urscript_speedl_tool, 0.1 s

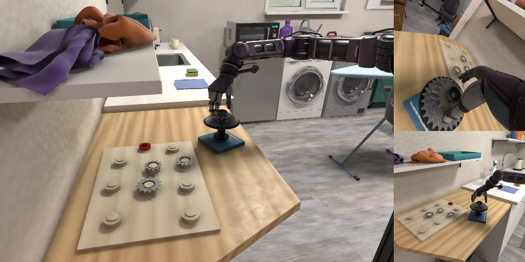R 82 323 830, -2 100 -5, -61 -5 -79, 79, tips 13 -7 104, 19 86 105, 6 85 105, -8 35 53, -18 34 47. Base. Camera 1335, 0 44 90, 100 0 0

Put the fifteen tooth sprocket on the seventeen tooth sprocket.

speedl(in_tool([0.000, 0.000, 0.000, 0.00, 0.00, 0.00]), a=5)
rq_move(6)
set_thumb([0.000, 0.000, 0.000])
set_index([0.000, 0.000, 0.000])
set_middle([0.000, 0.000, 0.000])
set_ring([0.000, -0.010, 0.006])
set_little([-0.003, -0.001, 0.014])
set_base([0.000, 0.000, 0.00])
